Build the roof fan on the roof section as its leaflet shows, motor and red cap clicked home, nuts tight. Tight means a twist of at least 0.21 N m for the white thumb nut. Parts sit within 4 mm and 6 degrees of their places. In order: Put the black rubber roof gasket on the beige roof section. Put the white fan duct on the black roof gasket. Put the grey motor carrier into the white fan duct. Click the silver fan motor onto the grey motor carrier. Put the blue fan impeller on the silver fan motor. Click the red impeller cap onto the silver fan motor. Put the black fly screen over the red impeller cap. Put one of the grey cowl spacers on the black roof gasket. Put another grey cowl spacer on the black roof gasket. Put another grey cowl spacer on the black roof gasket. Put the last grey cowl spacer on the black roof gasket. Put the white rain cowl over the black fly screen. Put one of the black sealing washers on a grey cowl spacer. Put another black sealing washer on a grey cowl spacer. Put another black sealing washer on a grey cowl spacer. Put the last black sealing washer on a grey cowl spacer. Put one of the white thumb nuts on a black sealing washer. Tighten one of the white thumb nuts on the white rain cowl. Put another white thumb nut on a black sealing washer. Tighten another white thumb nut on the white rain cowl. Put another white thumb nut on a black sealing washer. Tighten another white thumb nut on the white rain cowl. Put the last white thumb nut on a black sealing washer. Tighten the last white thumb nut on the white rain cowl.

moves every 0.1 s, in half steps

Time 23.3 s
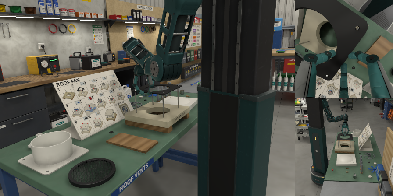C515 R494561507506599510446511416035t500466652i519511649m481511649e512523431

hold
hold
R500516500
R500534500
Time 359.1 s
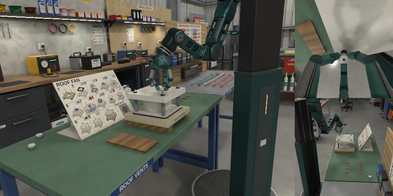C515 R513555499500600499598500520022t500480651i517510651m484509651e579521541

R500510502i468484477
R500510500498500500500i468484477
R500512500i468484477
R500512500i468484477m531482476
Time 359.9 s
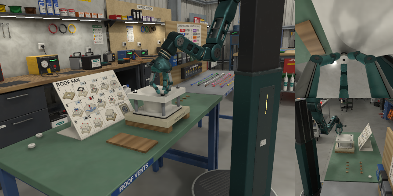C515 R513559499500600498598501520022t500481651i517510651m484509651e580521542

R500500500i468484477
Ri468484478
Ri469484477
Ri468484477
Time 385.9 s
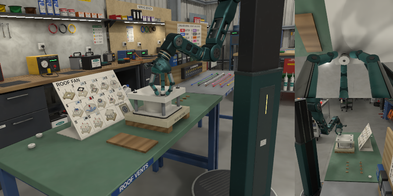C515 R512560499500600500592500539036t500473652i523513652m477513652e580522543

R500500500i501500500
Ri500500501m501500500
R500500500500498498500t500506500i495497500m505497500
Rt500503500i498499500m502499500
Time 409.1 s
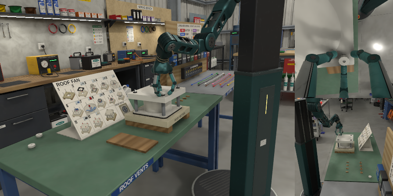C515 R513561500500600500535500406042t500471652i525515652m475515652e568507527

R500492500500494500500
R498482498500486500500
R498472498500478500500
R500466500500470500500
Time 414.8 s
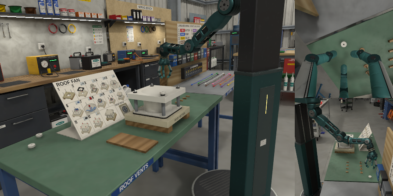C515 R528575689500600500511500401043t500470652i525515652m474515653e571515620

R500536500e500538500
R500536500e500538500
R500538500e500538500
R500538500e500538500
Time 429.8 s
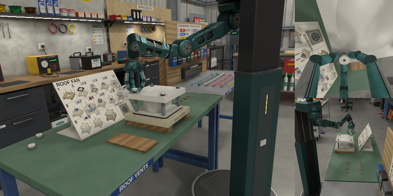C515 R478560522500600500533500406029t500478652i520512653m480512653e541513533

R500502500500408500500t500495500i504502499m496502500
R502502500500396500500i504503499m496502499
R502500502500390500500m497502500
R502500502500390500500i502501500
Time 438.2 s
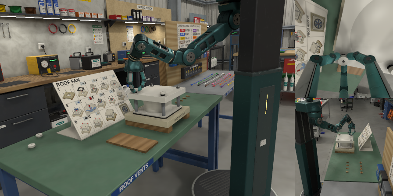C515 R479560522501600499558499419023t500480651i515509650m481511651e546524536

R496498499502596500500
R494498499500582500500
R494498501500570500500t500517491i480488487m523486486
R496496501500546500500t500505498i494496497m507496497
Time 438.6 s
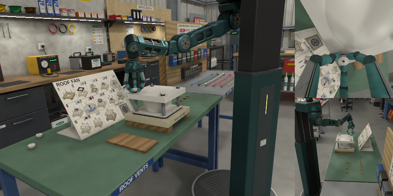C515 R479560522500600500504500400023t500480651i515509650m481511651e539507532

R495498503500514500500t500499500i501500500m499500500
R496498501500474500500t500499500m499501500
R498498502500444500500t500499500i500500499m498501500
R500500502500428500500t500498500i500500499m498501500
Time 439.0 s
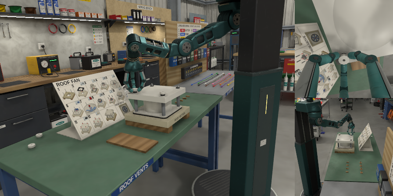C515 R478560522500600500529500404028t500478651i519511651m480512651e541512533

R500500502500412500500
R500502502500398500500
R502502502500392500500t500500499i498499499
R502500502500392500500
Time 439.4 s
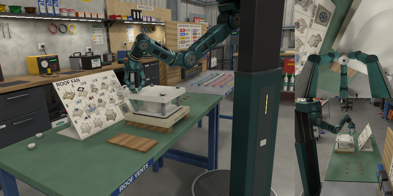C515 R478560522501600500587499451030t500476651i519511650m479512652e548527537

R500500502500392500500t500501500
R500500502500398502500t500499502i503502502m501500501
R500500502498432502500t500504502i504502502m502499501
R500500500498478500500t500502501m503498501
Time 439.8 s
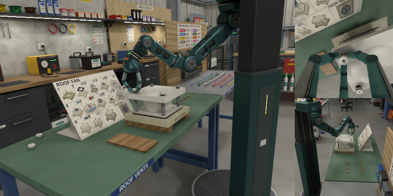C515 R478560522500600500600500508031t500477652i521512652m479512652e550534544

R500500500500538498500t500504500m504498500
R502502500500586498500t500504499i496498499m505497498
R500500500500606500500t500512495i485491494m515491492
R500500500502610500500t500520490i475486486m524486485
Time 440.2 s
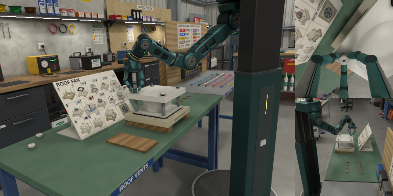C515 R478560522501600499591499459025t500480652i518511651m482511652e549530539

R500500500502610500500t500526485i471483480m531482478
R500498500502608500500t500527484i471483479m531482477
R500498500500596500500m531482477
R500498500500582500500t500526485
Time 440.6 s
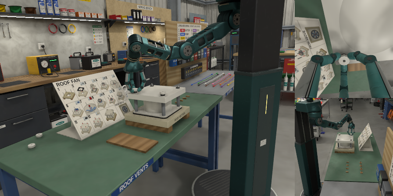C515 R478560522500600499527499404022t500481651i517510650m483510651e543516534

R500496500500570500500t500519490i479488487m523487486
R500496502500544500500t500506498i493496497m507496497
R500498502500512500500t500499500i501500500m499500500
R500498500500474500500t500499500m499501500
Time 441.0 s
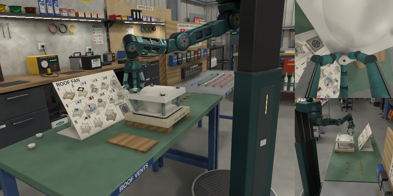C515 R478560522500600500504500400026t500479652i519511651m481511652e538504532

R500498500500444500500t500498500i501501500m499501500
R500500502500428500500t500498499i501501499m498501499
R500500500500412500500t500497499i502501499m498501499
R502502500500398500500m498501499
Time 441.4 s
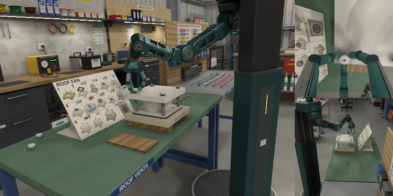C515 R478560521501600500560499420031t500476651i521512650m479512651e544520534

R502502500500392500500t500499500m499501500
R502500502500392502500t500498501i501501501m499501501
R502500502500390502500t500498501m498501501
R500500502500398500500t500500501i502501502m500500501
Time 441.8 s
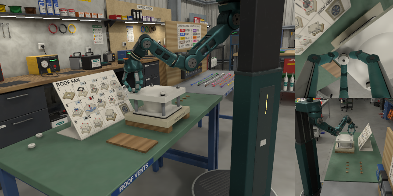C515 R478560522500600500600500490035t500474652i522513651m478513652e550532541

R498500502500434500500t500504501i496498502m505497501
R500500502498478500500i493496501m507496501
R502500500498538500500t500505500i496498500m504498500
R502500500500586500500t500505500i495497500m499500500
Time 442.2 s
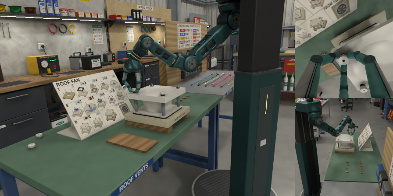C515 R478560522500600500600500497027t500478653i518510653m480511653e550533543

R500500500500606500500t500508497i492495496m510494495
R500502500500610500500t500516492i481489489m521488488
R500500500502610498500t500522488i474485482m529484482
R500500500502608498500t500520489i476486484m526485484
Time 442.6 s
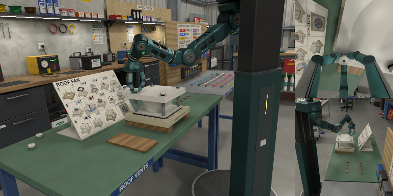C515 R478560522501600499558499419023t500481652i516510652m482510652e546524536

R498498500502596500500t500520489i475486483m527485483
R498498500500582500500t500521488i474485482m527484482
R498498500500570500500t500515493i481489489m520488489
R498498502500544500500t500505498i494497497m506496497
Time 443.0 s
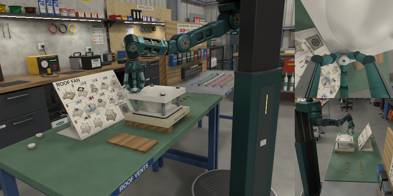C515 R478560522500600500508500400023t500481652i517510652m482510652e539507532

R498498502500514500500t500499500i501500500m499500500
R498498500500474500500t500499500m499501500
R498500500500442500500t500498500i501500500m498501500
R500500502498428500500t500498500i501501500m498501500
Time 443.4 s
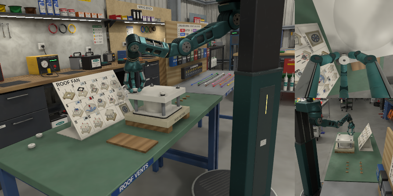C515 R478560522501600500529500404028t500478653i520511653m480511652e541511533

R500500502498412500500t500495500i504502500m496503500
R500502500500398502500t500495500i505503499
R502502500500392502500i504502499
R502500502500390500500i502501500
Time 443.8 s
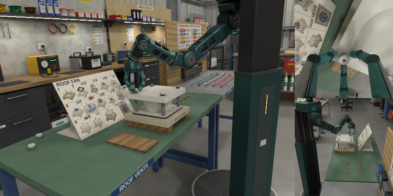C515 R478560522500600500587499451038t500473653i524514652m477514652e548528537

R502500502500390500500
R500500500500400500500
R500500502500438502500
R500500502498478502500
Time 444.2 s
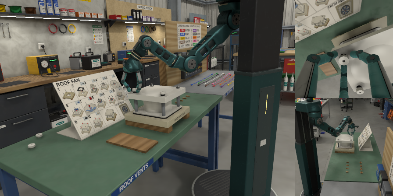C515 R478560522500600500600500508038t500473653i524514653m476514652e550534543

hold
hold
R500500500500498498500t500503500i497499500m502499500
R500500500500502498500t500505500i493496500m507496500
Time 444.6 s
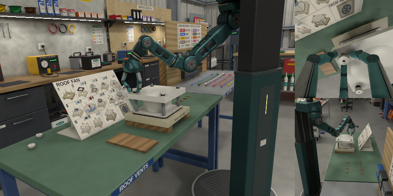C515 R478560522500600500600500509038t500473653i524514653m476514652e550534544

R502500500500540500500t500505500m509495500
R502500500500584500500t500505500m504497500
R500500500502606500500t500505500i496497500m499500500
R498500500502610500500t500506498i493496497m508495496
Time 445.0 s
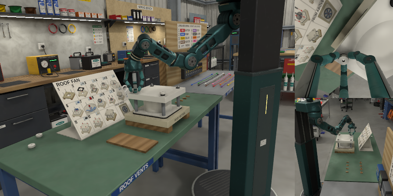C515 R479560522500600499591499458027t500478653i518510653m480511653e549530539

R498500500500610500500t500516492i480488488m523487487
R498500500500608500500t500524486i470483478m533481477
R498498500502594500500m531482478
R498498500502582500500
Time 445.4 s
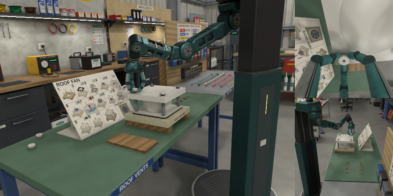C515 R478561522500600500535500406023t500480652i517510652m482510652e543516533

R498496500500570500500t500516492i478488487m523487487
R500496502500546500500t500505498i493496497m507496497
R498498502500514500500t500499500i501500500m499500500
R498498502498474500500t500499500m499501500
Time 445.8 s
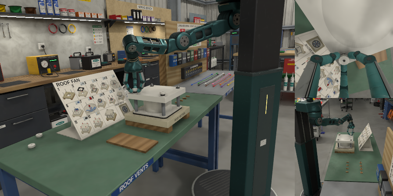C515 R478560522500600501504501400027t500479652i519511653m481511653e538504532

R500498502498442500500t500498500i501501500m498501500
R502500502500426500500t500498500m498501500
R500502500500412500500t500495500i504502499m496502500
R500502500500398500500i505503499
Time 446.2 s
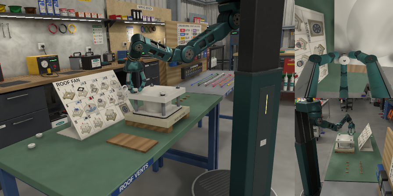C515 R478560522500600500560500420033t500475652i521512652m478512653e545520534

R502500500500392500500i504502500
R502500502500392500500
R500500502500390500500t500499500
R500500500500398500500t500502500i498499500m503498500
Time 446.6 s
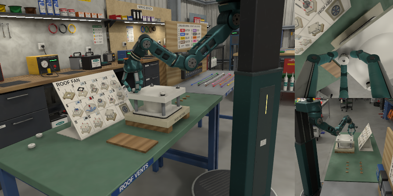C515 R478560522500600500599500490038t500473652i524514653m477513653e550532541

R500500500500432500500t500508500i493496500m505497500
R500500502498478500500t500509500i491495500
R502500500498538500500t500504500i495497500m505497500
R502500500500588500500m502499499
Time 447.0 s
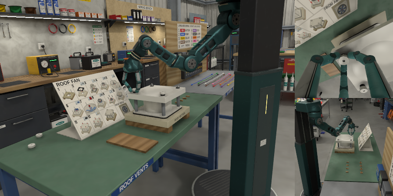C515 R478560522500600500599500488027t500479653i518510653m480511653e550533543

R502500500500608500500t500510495i488493493m515492492
R500502500500610500500t500521489i476486484m525485484
R500500500502608500500t500526485i470482478m532482478
R500498500502606500500t500527485i469482477m532481477
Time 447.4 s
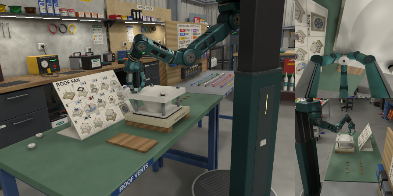C515 R478560522500600500559500419023t500481651i516509651m482510652e546524536

R498498500500596500500i469482477m533481476
R498498500500584500500t500526485
R498498500500570500500t500519490i477486485m524486485
R498498502500544500500t500506498i493496497m508496497
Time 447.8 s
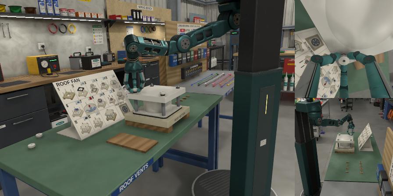C515 R478560522500600500504500400023t500481651i517510652m482510652e539507532

R498498502500512500500t500499500i501500500m499500500
R498498500500474500500t500499500m499501500
R498500500498442500500t500498500i501500500m499501500
R500500502498428500500t500498499i501500499m498501499
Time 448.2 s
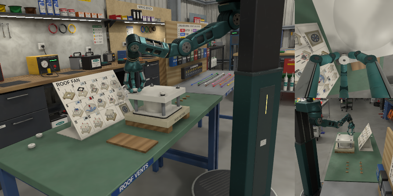C515 R478560522500600499529499404028t500478652i520511652m480511652e541512533

R502500502500412500500t500497499i502501499m497502500
R500500500500398500500i502501499
R500502500500392500500t500498500
R502500502500390502500t500498501i502501501
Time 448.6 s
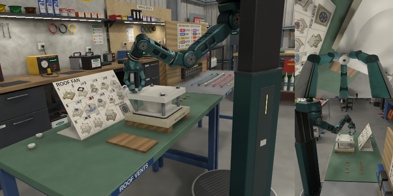C515 R478560522501600500587499451033t500475651i521512651m478513652e548527537

R502500502500390502500t500498501i502501501m499501500
R500500502500398500500t500500501i499500501m501499500
R500500502500434500500t500503500i496498500m503498500
R500500500498480500500t500504500
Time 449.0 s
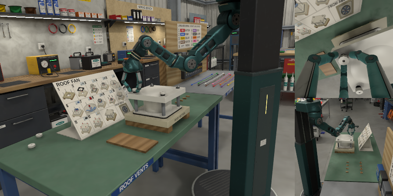C515 R478560522500600501600500508033t500475652i521512652m479512652e550534544

R502500498498538500500t500504500i496498500m503498500
R502500500500586500500t500504500i496498500m504498500
R500500500500606500500t500499500i496498500m499500500
R500500500500610500500t500509496i488493494m513493494
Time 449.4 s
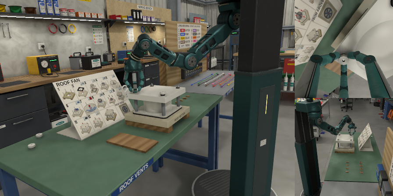C515 R478560522500600499586499449027t500478652i518510653m480512653e549530539

R498500500502610500500t500520490i476486484m525486484
R498500500502608500500t500527485i468482475m534480475
R498498500502596500500
R498498500500582500500m532481477
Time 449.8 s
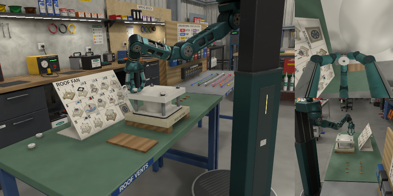C515 R478561522500600500527500404022t500481651i516509651m482510651e543516534

R498496500500570500500t500518491i477487485m523486486
R498496502500544498500t500505498i493496497m507496497
R498498502500514500500t500499500i501500500m499500500
R498498502498474500500t500499500m499501500
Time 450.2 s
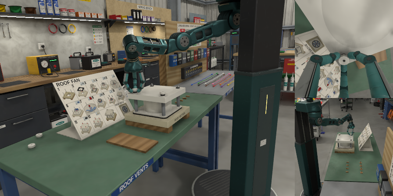C515 R478560522500600500501500400025t500480652i518510652m481511652e538504532

R498498502498442500500t500498500i501500500m498501500
R500500502500428500500t500498500i501500500m498501500
R502502500500412500500t500497500i501501499m497502500
R500502500500398500500m498501500
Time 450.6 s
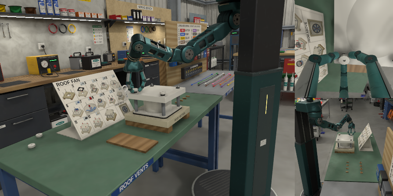C515 R478560522500600499560499420031t500476652i520512652m479512652e545520534

R500500502500392500500t500499500
R502500502500390500500t500499500i502501500
R502500502500392500500i502501500
R500500500500398502500t500501501i499499501m501499501
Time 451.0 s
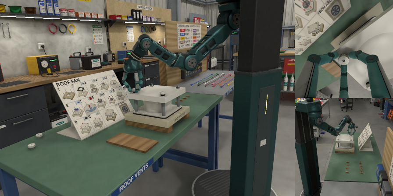C515 R478560522500600500599500490034t500475652i522513652m478513652e550532541

R500500500500432502500t500503501i497498501m503498501
R500500502500480500500
R502500500498538498500t500505500i495497500m505497500
R502502500498586498500t500503500i498499500m502499500
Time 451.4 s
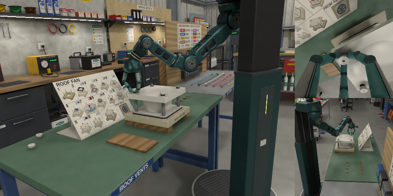C515 R478560522501600499599499488027t500478653i518510653m480511653e550533543

R500500500500606500500t500508497i490494495m511494495
R500500500502610500500t500518491i478487486m523487486
R500500500502610500500t500525486i470483478m531482478
R498500500502608500500i472484480m530483479
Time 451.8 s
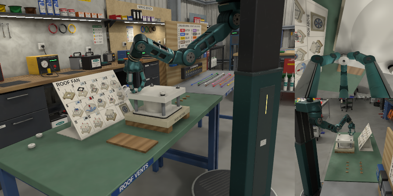C515 R478561522500600499566499425023t500480652i516509652m482510652e546524536

R498498500502596500500t500524486i471483479m530482479
R498498500500582500500t500525485i469482477m532482477
R498498500500570500500t500518490i477486485m524486485
R498498502500544500500t500505498i493496497m507496497
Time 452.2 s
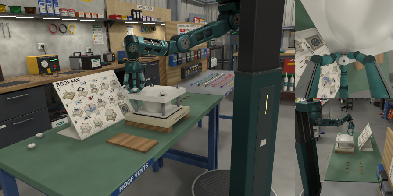C515 R478561522500600500504500400023t500480652i517510652m482510652e539507532

R498498502500514500500t500499500i501500500m499500500
R498498502498474500500t500499500m499501500
R498498502498442500500t500498500i501501500m499501500
R500500502500428500500t500498500i501500500m498501500
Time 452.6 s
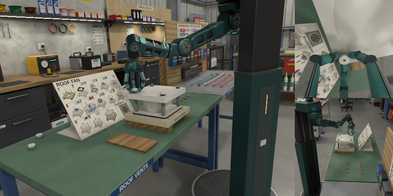C515 R478560522500600500529500404028t500478652i520511653m480511652e541512533

R500500500500412500500t500495500i503502499m496502500
R500502500500398500500i504502499
R502502500500392500500i504502500
R502500502498390500500
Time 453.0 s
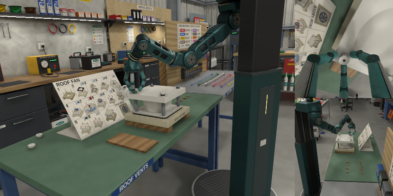C515 R478560522501600500587499451037t500474652i523513652m477513652e548527537

R502500502498390500500
R500500502500398502500
R500500500500438502500
R500500500
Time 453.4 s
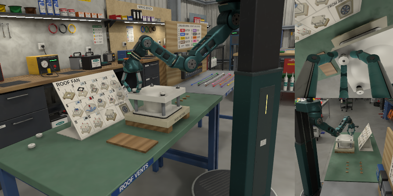C515 R478560522500600501600500507037t500473652i524514652m477513652e550534543

R500500500498496500500
hold
hold
R502500500500498500500t500502500i498499500m502499500
